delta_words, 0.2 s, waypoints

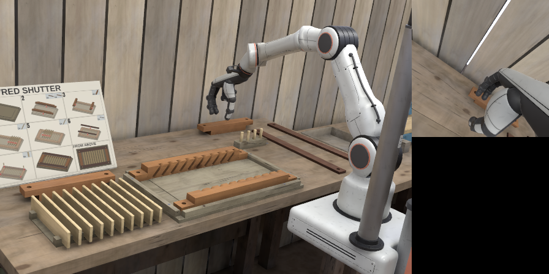R 127 603 2043, 0 100 -2, -63 2 78, 59, tips 21 27 177, 34 106 178, 9 107 178, -14 57 94, -30 56 85. Base. Camera 725, 4 33 94, 99 -11 0

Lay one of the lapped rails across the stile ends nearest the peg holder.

R right 15 down 8 away 51 tipaway 1 close 1t500500500i500500500m500500500r500500500l501500500 B500500500
